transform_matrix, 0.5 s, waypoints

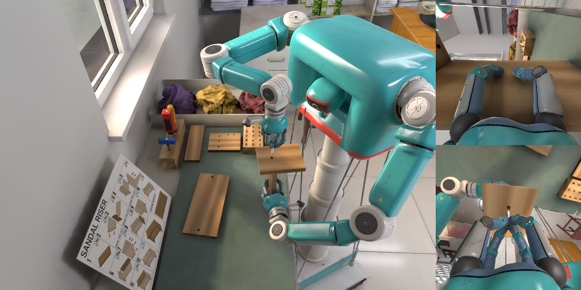R 292 -2 341, 0 -1 -100, -88 -47 1, 1, tips 0 -7 122, 7 0 122, 0 8 122, -7 0 122. L 290 -8 135, -35 -94 1, -67 24 -70, 19, tips 0 18 121, 20 0 122, 0 -14 122, -14 0 122. Base. Camera 755 663 1090, -27 -68 -68, -90 43 -7
right matrix: 0.466 -0.885 -0.004 0.292 -0.885 -0.466 -0.007 -0.002 0.004 0.007 -1.000 0.341; gripper: 0.001; thumb: 0.000 -0.007 0.122; index: 0.007 0.000 0.122; middle: 0.000 0.008 0.122; ring: -0.007 0.000 0.122
left matrix: -0.656 -0.667 -0.353 0.290 0.258 0.241 -0.936 -0.008 0.709 -0.705 0.014 0.135; gripper: 0.019; thumb: 0.000 0.018 0.121; index: 0.020 0.000 0.122; middle: 0.000 -0.014 0.122; ring: -0.014 0.000 0.122
base: 0.000 0.000 0.000

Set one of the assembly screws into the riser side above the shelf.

right matrix: 0.468 -0.884 -0.022 0.294 -0.884 -0.468 -0.002 -0.003 -0.008 0.020 -1.000 0.331; gripper: 0.000; thumb: 0.000 0.004 0.116; index: -0.010 -0.002 0.111; middle: 0.001 -0.009 0.111; ring: 0.008 -0.003 0.113
left matrix: -0.659 -0.664 -0.355 0.290 0.243 0.258 -0.935 -0.008 0.712 -0.702 -0.009 0.127; gripper: 0.004; thumb: 0.000 -0.011 0.101; index: -0.022 -0.001 0.085; middle: 0.000 0.027 0.079; ring: 0.025 -0.001 0.085
